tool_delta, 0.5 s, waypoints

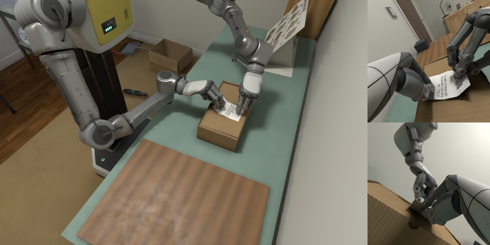R 144 620 629, 72 61 -32, 56 -79 -25, 0, tips 18 45 133, 25 55 136, 3 55 133, -12 48 128. L 218 632 601, -18 96 -22, 17 25 95, 0, tips 19 -50 131, 18 -58 136, 7 -48 68, -11 -47 60. Base. Camera 1525, 0 76 65, 100 0 0

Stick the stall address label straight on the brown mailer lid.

R500510503512498502500t500497500i500502500m503504501r500503500 L499502510499501500501t505464479i510543473m500501500r500501501 B500500500
